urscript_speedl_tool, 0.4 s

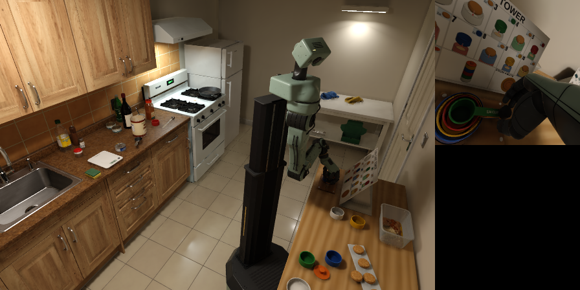R 781 1136 1445, 0 100 0, 58 0 -82, 40, tips 19 27 149, 31 86 150, 8 85 150, -13 50 75. Base. Camera 2085, 0 52 86, 100 -1 0

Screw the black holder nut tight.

speedl(in_tool([-0.001, -0.002, 0.000, 0.01, 0.00, -1.54]), a=5)
rq_move(168)
set_thumb([0.000, 0.000, 0.000])
set_index([0.000, 0.000, 0.000])
set_middle([0.000, 0.000, 0.000])
set_ring([0.000, -0.003, 0.007])
set_base([0.000, 0.000, 0.000])
